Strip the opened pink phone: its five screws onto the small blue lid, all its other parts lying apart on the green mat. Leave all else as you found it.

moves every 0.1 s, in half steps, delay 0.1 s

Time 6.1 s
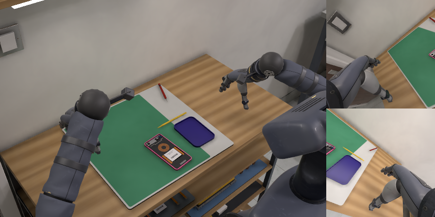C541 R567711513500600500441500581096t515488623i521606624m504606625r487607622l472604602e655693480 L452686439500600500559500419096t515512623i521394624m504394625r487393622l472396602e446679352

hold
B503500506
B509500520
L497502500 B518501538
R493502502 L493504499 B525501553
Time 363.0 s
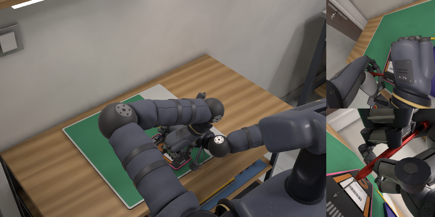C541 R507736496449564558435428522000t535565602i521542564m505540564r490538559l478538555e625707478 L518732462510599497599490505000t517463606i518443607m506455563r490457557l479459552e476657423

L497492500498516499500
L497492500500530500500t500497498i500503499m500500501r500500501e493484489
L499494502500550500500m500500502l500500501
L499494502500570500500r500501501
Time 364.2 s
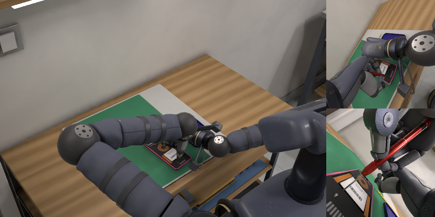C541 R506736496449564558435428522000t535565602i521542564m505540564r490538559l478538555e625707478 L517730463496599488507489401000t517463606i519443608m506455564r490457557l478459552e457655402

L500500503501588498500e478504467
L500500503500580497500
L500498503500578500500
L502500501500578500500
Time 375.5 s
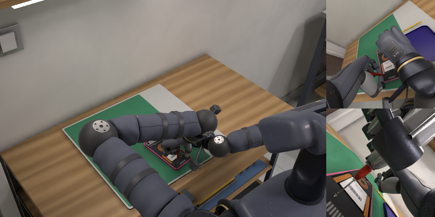C541 R507736496449564558435428522000t535565602i521542564m505540564r490538559l478538555e625707478 L517732462507599491583489445000t518463606i518443608m506456565r490458558l478459553e465664415

L503502500499470502500i501503498
L501502498500470500500t500497499i500503499m500500501r500499500l501500500e515494513
L500500500500470500500r500500501e519480511
L500500500500472500500t500496498m500500501
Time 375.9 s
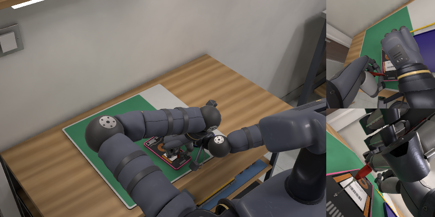C541 R507736496449564558435428522000t535565602i521542564m505540564r490538559l478538555e625707478 L518732462509599493593489465000t517463606i519443608m506456565r490458557l478459552e468664418

L501502498500472500500e519484511
L503502500500470500500t501497498e522476511
L502500501500470500500t501496498e522478511
L500500500500470500500t501497499
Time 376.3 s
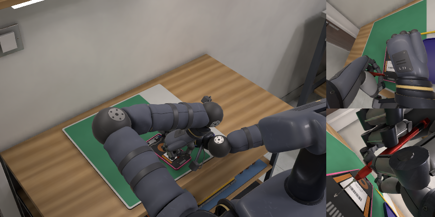C541 R507736496449564558435428522000t535565602i521542564m505540564r490538559l478538555e625707478 L518732462510599495599489487000t517463606i518443608m506456565r490458558l479459553e473659421

L500502500500474500500l500501501
L500502500500482500500i500502499m500500501r500500501e511496506
L501500498500490500500m500500502
Li501503498m500500501
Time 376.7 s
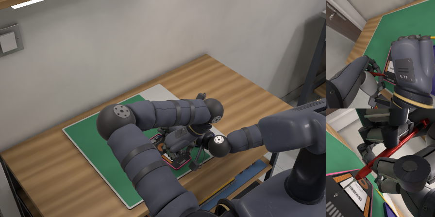C541 R507736496449564558435428522000t535565602i521542564m505540564r490538559l478538555e625707478 L518732462511599497599489504000t518463606i518443608m506456566r490458559l478460553e475658422

hold
hold
Li500502499
Lm500500501l500500501
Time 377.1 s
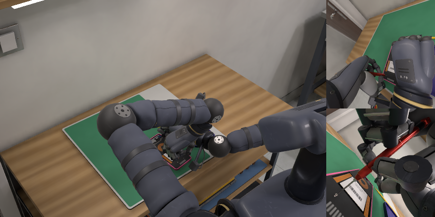C541 R507736496449564558435428522000t535565602i521542564m505540564r490538559l478538555e625707478 L518732462511599497599489505000t518463606i519443608m506456566r490458559l478460554e476657422

Lr500501501
hold
Li500503499
Lr500500499
